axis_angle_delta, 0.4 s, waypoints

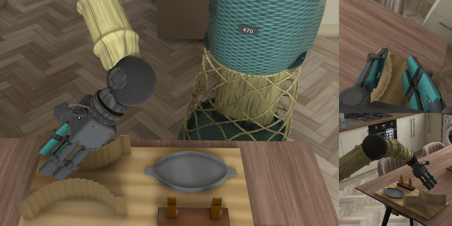R 878 -225 152, 43 -55 -71, -80 -61 -1, 40. Camera 1210 147 710, -67 -27 -69, -39 92 2

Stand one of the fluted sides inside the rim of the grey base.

position: 0.1 0.0 -3.2; rotation: 0.25 -0.53 0.81 0.3
